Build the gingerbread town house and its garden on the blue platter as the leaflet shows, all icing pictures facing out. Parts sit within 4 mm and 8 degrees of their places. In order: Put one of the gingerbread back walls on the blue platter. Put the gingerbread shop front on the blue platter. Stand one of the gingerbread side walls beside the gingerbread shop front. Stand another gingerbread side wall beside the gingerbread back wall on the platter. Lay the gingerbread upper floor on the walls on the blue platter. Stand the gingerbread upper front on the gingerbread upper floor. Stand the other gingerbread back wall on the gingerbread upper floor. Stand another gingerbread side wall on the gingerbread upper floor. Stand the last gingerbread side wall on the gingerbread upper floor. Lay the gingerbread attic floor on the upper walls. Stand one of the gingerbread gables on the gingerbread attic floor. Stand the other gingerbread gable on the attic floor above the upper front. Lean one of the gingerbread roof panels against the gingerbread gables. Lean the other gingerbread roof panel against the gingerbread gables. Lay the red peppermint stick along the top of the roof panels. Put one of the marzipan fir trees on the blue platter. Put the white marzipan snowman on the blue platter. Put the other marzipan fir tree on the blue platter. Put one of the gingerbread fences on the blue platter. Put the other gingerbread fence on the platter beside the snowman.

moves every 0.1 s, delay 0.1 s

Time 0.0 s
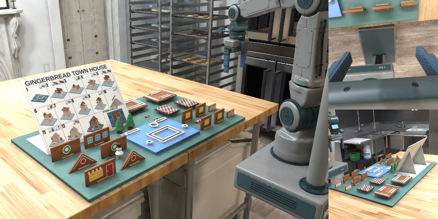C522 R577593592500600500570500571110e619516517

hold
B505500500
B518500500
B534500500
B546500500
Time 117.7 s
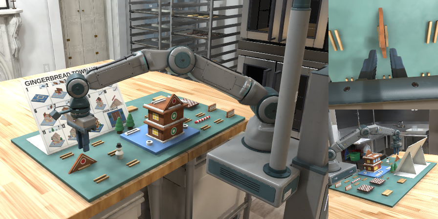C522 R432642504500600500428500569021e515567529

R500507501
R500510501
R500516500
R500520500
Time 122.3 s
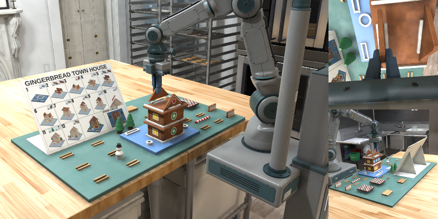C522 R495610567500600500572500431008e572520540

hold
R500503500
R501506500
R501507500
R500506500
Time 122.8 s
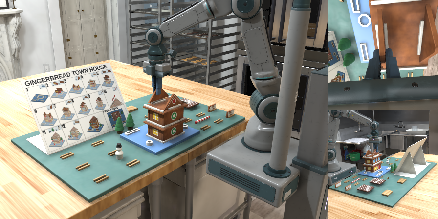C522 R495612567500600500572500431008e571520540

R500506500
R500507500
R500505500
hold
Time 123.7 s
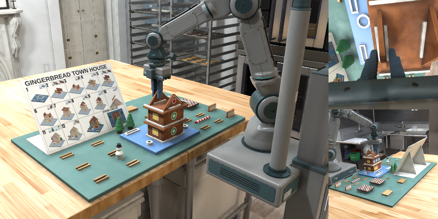C522 R495615567500600500572500430018e570521540

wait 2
R500493500
R500484500
R501473502
R501466505
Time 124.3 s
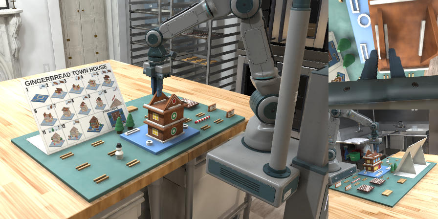C522 R495611567500600500572500431018e573520540

R503470515
R505481528
R507499544e491503506
R509514556500500500540e482506509
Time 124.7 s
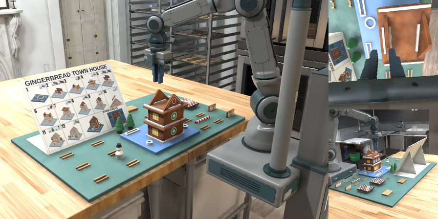C522 R496600576500600500572500431018e573520542

R510528561500499500540
R510538563500500500540
R511548564500500500540
R510555563500500500540
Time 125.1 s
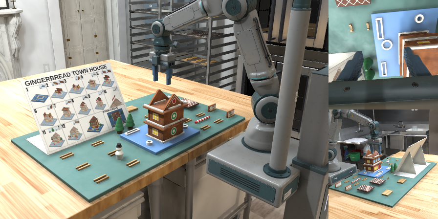C522 R501616605501600499572499431098e561525551

R510558560
R509557553501500501500
R507549539
R504539525
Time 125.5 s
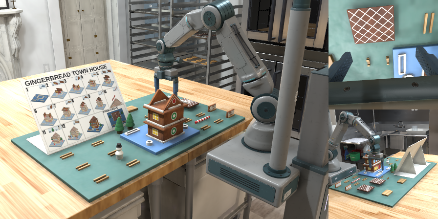C522 R505640628500600499572499431109e548536566

R501526511
R500514503
R500505500
R500502499
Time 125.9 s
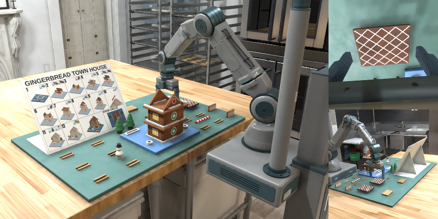C522 R505647631500600500572500431109e545540570

hold
hold
hold
R500506500
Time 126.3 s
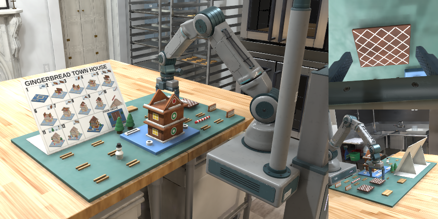C522 R505648631500600500572500431109e545540570

R500513500
R500515500
R499514500
R500512500
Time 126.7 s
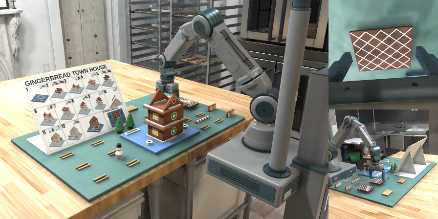C522 R505653631500600500572500431109e543542571

R500511500
R500506500
R500502500
hold
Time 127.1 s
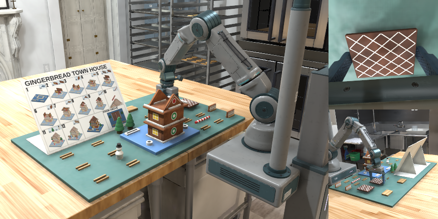C522 R505656631500600500572500431109e542544572

R500500500500500500492
hold
hold
hold
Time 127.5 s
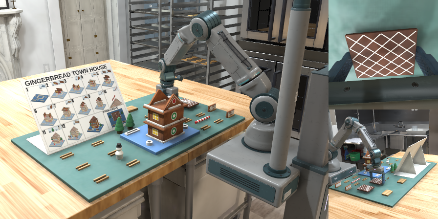C522 R505656631500600500572500431103e542544572

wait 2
R501493499
R501483496499500501500
R501466486497500503500
R501450474494500506500
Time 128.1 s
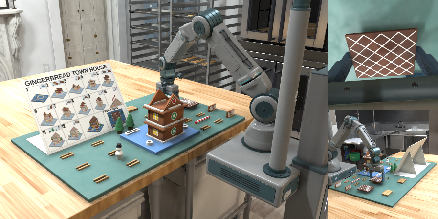C522 R505649628498600498572500431103e546539569

R502438459489500510500
R503433447486500513500
R503440440484500515500
R503451437483500515500
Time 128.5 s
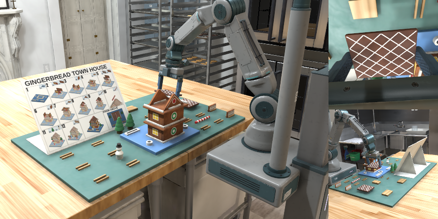C522 R506623607480596480572501431103e566524559

R503461437483500515500
R503467438483500515500
R503473440484500515500
R503480445485499514500
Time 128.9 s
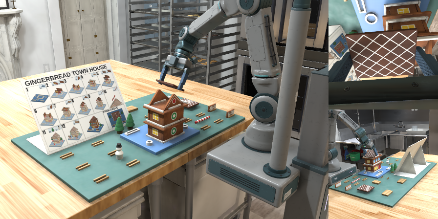C522 R508608581460582459572500431103e584518549

R502493457488499511500
R502506470491500507500
R500511484495500504500
R500509494
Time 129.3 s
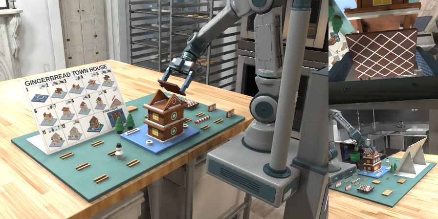C522 R509608567451571449572500431103e589517546

R500505499499500500500
R500503500
R500501500
hold
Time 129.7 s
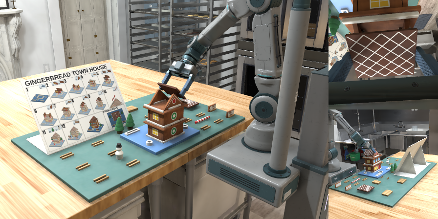C522 R509610567451571448572499431103e588517547

hold
hold
R500504500500500501500
R501507500
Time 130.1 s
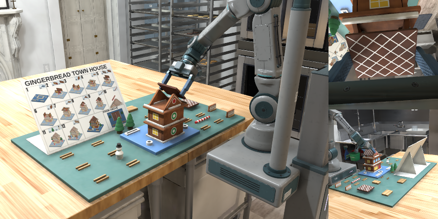C522 R509610567451570448572500431103e588517547

R501508500
R500508500
R500507500
R500505500
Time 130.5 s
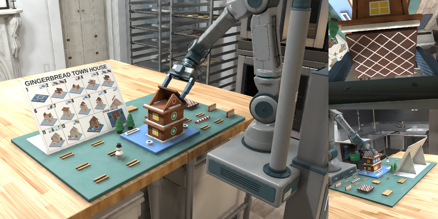C522 R509614567451570448572500431103e586518548

R500503500
hold
hold
R500500500500500500506
hold
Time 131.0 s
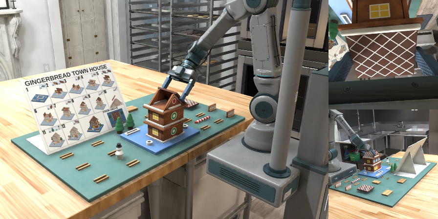C522 R509615567451570448572500431103e585518548

hold
hold
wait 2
R500494500
R500487500
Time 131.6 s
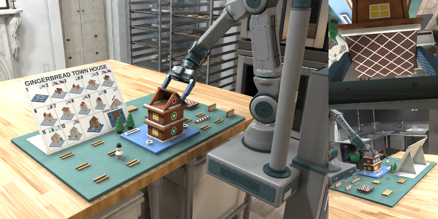C522 R509614567451570448572500431109e586518548

R500477500
R501470502
R503475509501500499500
R505487518503500497500
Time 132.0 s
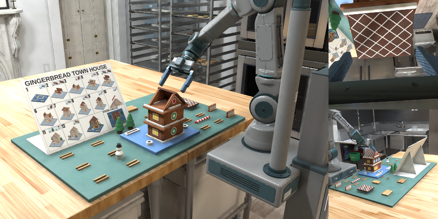C522 R509603568451571449572500431109e591517545

R507504531506500494500
R510518542508500492500
R512526551509500491500
R513529555510500490500
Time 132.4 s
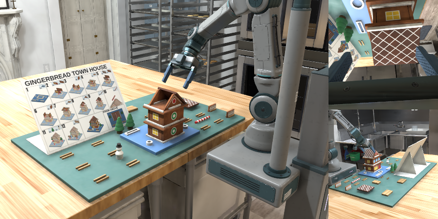C522 R513609585459581457572500431109e585518550

R514529556511500490500
R515529556511500490500
R514529556511500490500
R514529557511500489500e470515523
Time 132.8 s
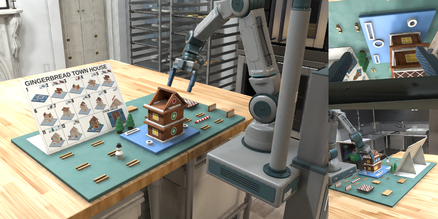C522 R519621609472591470572500431109e573523561

R514529557512500489500
R514528556512500490500
R515528557511500490500
R515527556511500490500
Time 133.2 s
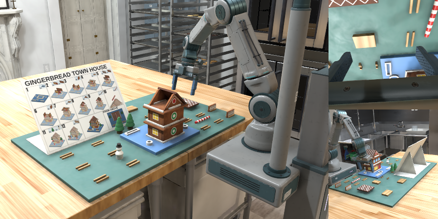C522 R526635637489599487572499431109e561531572

R512525551511500491500
R511522544509500492500
R508519532507500494500
R504517520505500496500
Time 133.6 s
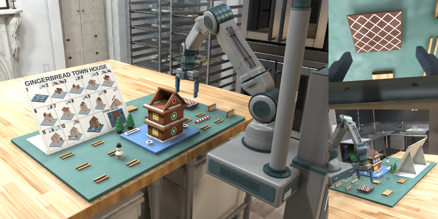C522 R530644653499600498573499431109e553540581

R502512508
R501509502
R500505500
R499502500
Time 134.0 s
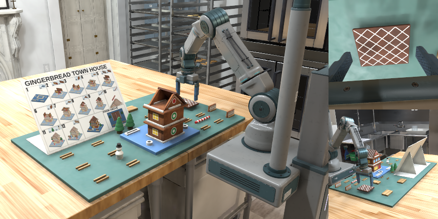C522 R531647655500600500572500431109e552543583

R499501500
hold
hold
hold
R501506500500501500500
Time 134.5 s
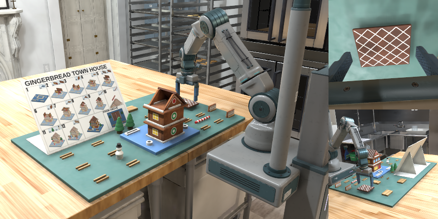C522 R531648655500600500572500431109e551543583

R501513500
R501515500
R500513500
R500512500
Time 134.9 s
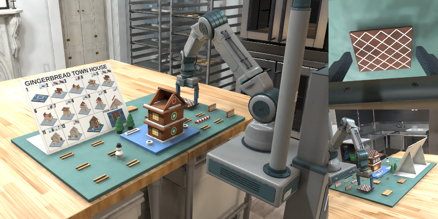C522 R531653655500600500572500430109e550545585

R500511500
R500507500
hold
hold
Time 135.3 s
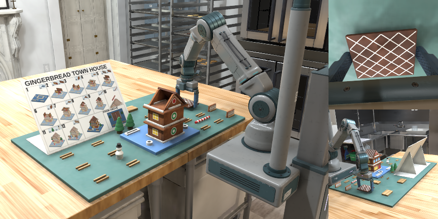C522 R531656655500600500572500430109e549546586

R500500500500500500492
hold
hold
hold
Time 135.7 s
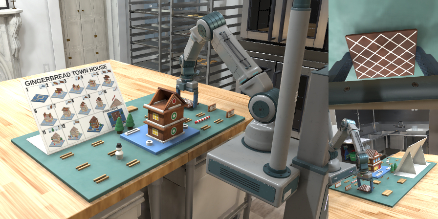C522 R531656655500600500572500430103e549546586

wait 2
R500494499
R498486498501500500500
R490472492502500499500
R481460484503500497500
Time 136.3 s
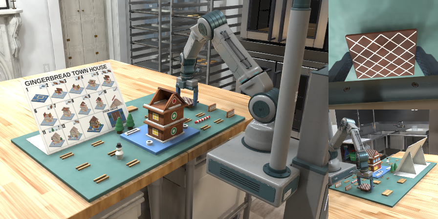C522 R529650653501600501572500430104e550543582

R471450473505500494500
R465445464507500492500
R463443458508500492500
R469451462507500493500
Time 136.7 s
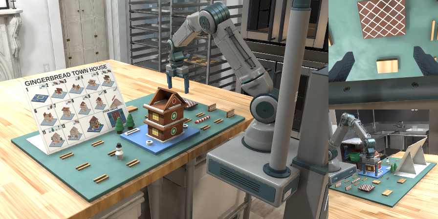C522 R513625637511599512572500431101e549534563

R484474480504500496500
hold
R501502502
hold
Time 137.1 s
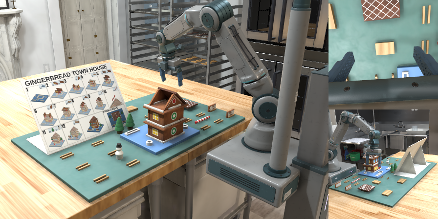C522 R511621634514598514572500430101e549533557

R500500499500500500508
R503501503
R507504508498500502500
R516511516496500504500
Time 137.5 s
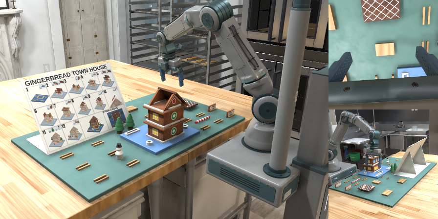C522 R512622635513598513572500430109e550533558

R525519526494499505500
R530529532493499506500
R531538534493499507500
R526542527494499506500
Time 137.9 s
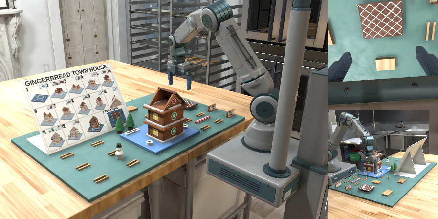C522 R524634648504600504573500431109e552536572

R518539518496500504500
R509529510
R503517504500500501500
R501508500
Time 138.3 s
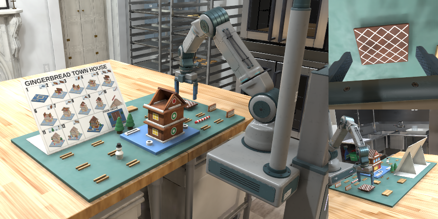C522 R529647653500600500573500432109e551542582

hold
R500501500
hold
hold
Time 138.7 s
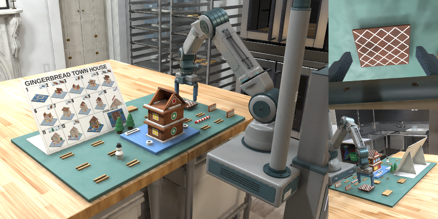C522 R529647653500600500573500431109e551542582

R500501500
R500507500
R499513499
R500515499
R500514500
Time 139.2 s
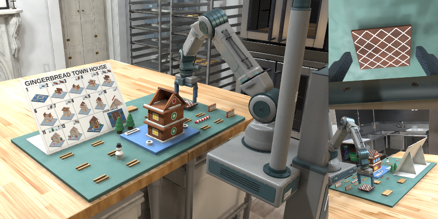C522 R529651653500600500573500431109e550544583

R500512500
R500511500
R500507500
hold
